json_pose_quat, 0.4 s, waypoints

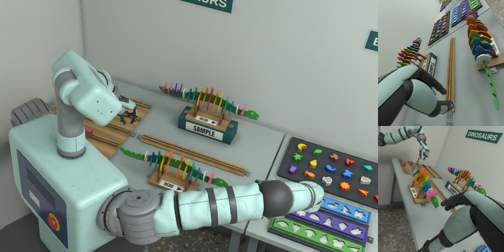R 499 -235 172, -32 32 -89, 41 89 17, 81, tips 13 -10 103, 18 89 104, 3 90 105. L 425 323 162, 1 -2 -100, -86 51 -2, 7, tips 13 -26 104, 13 -53 106, 6 -37 62. Base. Camera -416 -813 1354, 54 53 -65, 74 -67 7
{"right": {"position": [0.499, -0.235, 0.172], "rotation": [0.192, -0.191, -0.954, -0.128], "gripper": 0.081, "thumb": [0.013, -0.010, 0.103], "index": [0.018, 0.089, 0.104], "middle": [0.003, 0.090, 0.105]}, "left": {"position": [0.425, 0.323, 0.162], "rotation": [0.004, 0.497, -0.868, 0.012], "gripper": 0.007, "thumb": [0.013, -0.026, 0.104], "index": [0.013, -0.053, 0.106], "middle": [0.006, -0.037, 0.062]}, "base": [0.000, 0.000, 0.000]}

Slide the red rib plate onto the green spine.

{"left": {"position": [0.404, 0.473, 0.145], "rotation": [0.001, 0.657, -0.754, 0.004]}}
